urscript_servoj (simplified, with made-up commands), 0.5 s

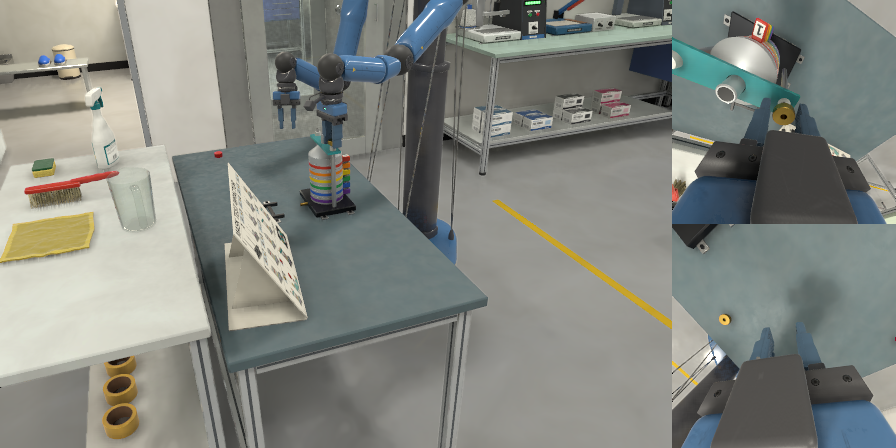R joints -1 14 105 9 -107 -34, 543 -177 169, 19 15 -97, 62 -79 0, 34. L joints -2 55 49 0 -103 167, 715 196 240, 0 0 -100, 25 97 0, 38. Torso joints 723. Base. Camera 1893 1248 822, -66 -58 -48, -65 76 -2
right: servoj([-0.0105, 0.2471, 1.8286, 0.1583, -1.8760, -0.5921])
right: rq_move(163)
left: servoj([-0.0307, 0.9516, 0.8502, -0.0010, -1.7987, 2.9151])
left: rq_move(152)
set_torso([0.723])
set_base([0.000, 0.000, 0.0000])

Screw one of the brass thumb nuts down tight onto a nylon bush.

left: servoj([-0.0304, 0.9550, 0.8409, -0.0010, -1.7934, 2.9168])
left: rq_move(191)
set_base([0.000, 0.000, -0.0002])
